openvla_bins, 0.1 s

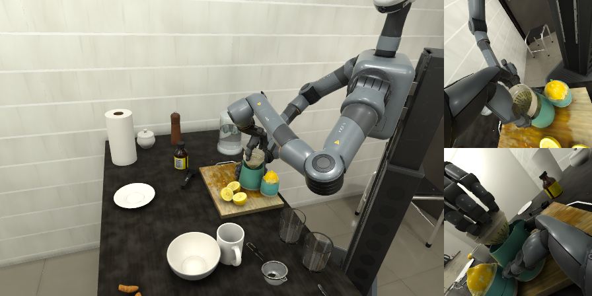R 123 100 1150, -12 59 -80, -99 -9 8, 92, tips 17 -7 124, 29 102 125, 6 101 125, -18 104 122. L 129 20 1092, -5 88 48, -66 33 -68, 74, tips 16 -2 124, 28 -90 125, 6 -93 124, -16 -87 121. Camera 702, 5 -88 -48

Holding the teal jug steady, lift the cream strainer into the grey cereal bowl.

128 128 128 128 128 128 204 128 128 128 128 128 128 128 128 128 128 128 128 127 122 120 128 125 126 157 128 128 128 128 128 128 128 128 128 128 128 128
